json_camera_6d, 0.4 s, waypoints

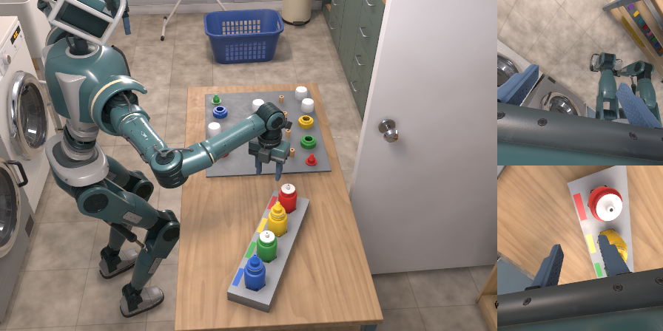R 59 23 1492, 0 74 67, 91 27 -31, 50. L -501 -554 1986, 1 73 68, 55 57 -61, 110. Base. Camera 2017, 0 -73 -68
{"right": {"position": [0.059, 0.023, 1.492], "rotation": [0.410, -0.610, 0.678, 0.912, 0.270, -0.308], "gripper": 0.050}, "left": {"position": [-0.501, -0.554, 1.986], "rotation": [0.834, -0.380, 0.399, 0.551, 0.566, -0.613], "gripper": 0.110}, "base": [0.000, 0.000, 0.000]}

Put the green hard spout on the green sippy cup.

{"right": {"position": [0.016, -0.054, 1.612], "rotation": [0.410, -0.616, 0.673, 0.912, 0.273, -0.306], "gripper": 0.050}, "left": {"position": [-0.501, -0.554, 1.986], "rotation": [0.834, -0.380, 0.399, 0.551, 0.565, -0.614], "gripper": 0.110}, "base": [0.000, 0.000, 0.000]}
